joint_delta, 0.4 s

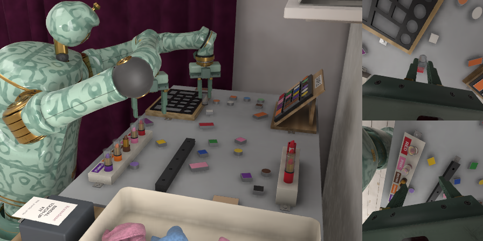R joints 136 17 -89 111 -100 109 -52, 430 -18 137, 0 0 -100, 94 35 0, 80. L joints 120 41 -86 86 140 -126 4, 615 245 101, 3 2 -100, 100 7 3, 23. Torso joints 128. Base. Camera 534 -1159 590, -1 92 -39, 100 1 0

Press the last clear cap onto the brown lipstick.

R532497433316495536290500 L567534466719569540665477 B500500500
